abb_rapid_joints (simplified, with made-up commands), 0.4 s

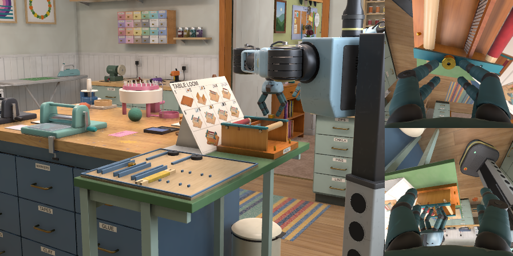R joints -58 135 42 74 -32 77 -9, 521 -262 188, -14 46 -88, -95 -30 0, 112, tips 19 -66 131, 19 66 131, -19 66 131, -19 -66 131. L joints 89 -5 -90 54 -92 85 100, 535 -78 137, 5 -6 -100, 76 65 0, 36, tips 19 26 131, 19 -26 131, -19 -25 131, -19 26 131. Torso joints 735. Base. Camera -1029 1111 435, 87 -46 -18, -47 -89 0
T_ROB_R: MoveAbsJ [-58.5,134.9,41.9,74.0,-31.9,77.0,-9.4], v10, fine, tool0;
T_ROB_R: g_MoveTo 111.7;
T_ROB_R: Set_thumb [18.6,-65.9,131.1];
T_ROB_R: Set_index [18.6,65.7,131.2];
T_ROB_R: Set_middle [-18.6,65.7,131.2];
T_ROB_R: Set_ring [-18.6,-65.7,131.2];
T_ROB_L: MoveAbsJ [89.3,-4.9,-89.7,54.4,-91.8,85.2,100.3], v10, fine, tool0;
T_ROB_L: g_MoveTo 35.6;
T_ROB_L: Set_thumb [19.1,26.0,130.5];
T_ROB_L: Set_index [18.6,-25.8,131.1];
T_ROB_L: Set_middle [-18.6,-25.2,131.1];
T_ROB_L: Set_ring [-18.6,25.6,131.1];
Set_torso [734.6];
Set_base [0.0,0.0,0.0];

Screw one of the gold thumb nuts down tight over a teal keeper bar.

T_ROB_R: Set_thumb [18.6,-65.8,131.2];
T_ROB_L: MoveAbsJ [89.6,-4.9,-91.0,54.3,-93.9,86.7,156.3], v40, fine, tool0;
T_ROB_L: g_MoveTo 33.3;
T_ROB_L: Set_thumb [18.6,23.4,131.0];
T_ROB_L: Set_index [18.6,-22.8,131.1];
T_ROB_L: Set_middle [-18.6,-22.2,131.1];
T_ROB_L: Set_ring [-18.6,22.6,131.1];
Set_base [-0.1,0.0,0.0];
